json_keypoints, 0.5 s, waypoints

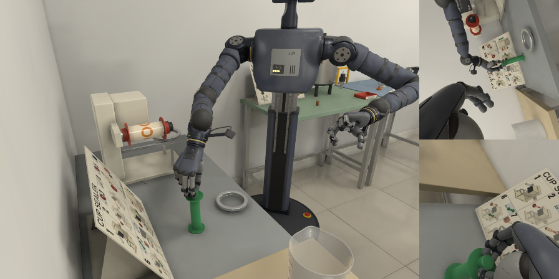R 752 -201 143, 1 0 -100, 100 -8 1, 15, tips 16 32 124, 23 64 124, 5 62 125, -10 40 60, -21 40 55. L 498 240 246, 94 -3 -35, -2 99 -12, 58, tips 15 -10 124, 24 -83 125, 7 -83 125, -10 -40 66, -21 -39 59. Base. Camera 1432 78 634, -87 -29 -40, -30 95 -2
{"right": {"points": [751.7, -200.9, 263.5, 734.6, -199.6, 143.4, 770.0, -202.5, 143.6], "thumb": [16.4, 32.2, 123.9], "index": [23.4, 63.8, 124.3], "middle": [5.5, 61.6, 125.2], "ring": [-9.6, 40.1, 59.8], "little": [-21.0, 39.6, 54.6]}, "left": {"points": [386.0, 243.3, 288.2, 497.6, 278.8, 241.0, 498.8, 200.9, 250.7], "thumb": [14.7, -9.7, 124.5], "index": [24.0, -83.0, 125.1], "middle": [6.6, -83.2, 125.1], "ring": [-9.9, -40.2, 65.6], "little": [-21.0, -39.1, 59.5]}, "base": [0.0, 0.0, 0.000]}

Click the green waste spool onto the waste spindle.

{"right": {"points": [749.9, -201.7, 274.7, 741.2, -200.0, 154.6, 761.6, -201.7, 154.8], "thumb": [15.3, 49.2, 117.8], "index": [22.5, 57.7, 122.3], "middle": [5.6, 49.8, 120.3], "ring": [-10.5, 41.8, 56.4], "little": [-21.1, 40.7, 51.9]}, "left": {"points": [386.0, 243.1, 288.2, 497.6, 278.8, 241.0, 498.9, 200.6, 250.7], "thumb": [14.7, -9.8, 124.5], "middle": [6.6, -83.4, 125.1], "ring": [-9.9, -40.1, 65.3], "little": [-21.6, -39.1, 59.6]}, "base": [-0.1, -0.1, 0.000]}
